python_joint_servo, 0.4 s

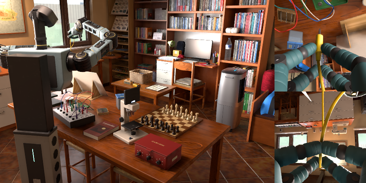R joints 113 30 -83 88 91 -51 -68, 594 29 1361, 61 62 -50, -71 70 0, 0, tips 19 -4 109, 19 7 109, -19 7 129, -19 -7 129. L joints 96 58 -92 128 -107 57 120, 482 86 1117, 48 -42 -77, 70 71 6, 4, tips 19 8 130, 19 -13 131, -19 -5 130, -19 5 130. Torso joints 777. Base. Camera -1307 -770 1538, 94 14 -30, 15 -99 0
right.servo_j([1.979, 0.521, -1.452, 1.539, 1.589, -0.892, -1.195])
right.gripper.move(0.000)
right.move_thumb(0.019, -0.004, 0.109)
right.move_index(0.019, 0.007, 0.109)
right.move_middle(-0.019, 0.007, 0.129)
right.move_ring(-0.019, -0.007, 0.129)
left.servo_j([1.679, 1.016, -1.600, 2.232, -1.866, 0.992, 2.095])
left.gripper.move(0.004)
left.move_thumb(0.019, 0.008, 0.130)
left.move_index(0.019, -0.013, 0.131)
left.move_middle(-0.019, -0.005, 0.130)
left.move_ring(-0.019, 0.005, 0.130)
torso.move(0.777)
base.move(0.000, 0.000, 0.000)

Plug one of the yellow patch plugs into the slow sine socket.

right.servo_j([1.982, 0.521, -1.452, 1.544, 1.586, -0.892, -1.190])
right.gripper.move(0.001)
right.move_thumb(0.019, 0.010, 0.097)
right.move_index(0.019, -0.014, 0.088)
right.move_middle(-0.019, 0.003, 0.128)
right.move_ring(-0.019, -0.003, 0.128)
left.servo_j([1.680, 1.019, -1.599, 2.237, -1.867, 0.993, 2.098])
left.gripper.move(0.000)
left.move_thumb(0.019, -0.006, 0.123)
left.move_index(0.019, 0.011, 0.119)
left.move_middle(-0.019, 0.015, 0.118)
left.move_ring(-0.019, -0.015, 0.118)
base.move(-0.038, 0.047, -0.136)
